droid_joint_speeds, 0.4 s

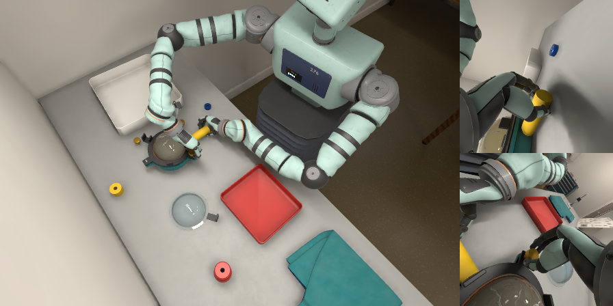R joints 82 61 -72 88 140 -73 -41, 526 -149 88, 0 -1 -100, -12 99 -1, 22, tips 14 22 105, 19 56 106, 3 56 105. L joints 72 16 -77 95 43 -34 12, 405 -214 21, 36 -38 -85, 17 92 -34, 25, tips 15 -19 104, 20 -56 105, 6 -57 105. Torso joints 196. Base. Camera 810 274 979, -36 -32 -88, -67 74 1

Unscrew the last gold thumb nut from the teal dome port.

[0.32, 0.36, -0.56, 0.84, -1.92, 1.13, 2.73, 0.59, -0.001, -0.016, 0.001, -0.002, 0.020, 0.001, 0.000, 0.014, 0.001, 0.00, 0.00, 0.00, 0.00, 0.00, 0.01, 0.00, 0.87, 0.000, 0.000, 0.000, 0.000, 0.000, 0.000, 0.000, 0.000, 0.000, 0.001, 0.000, 0.000, 0.000]
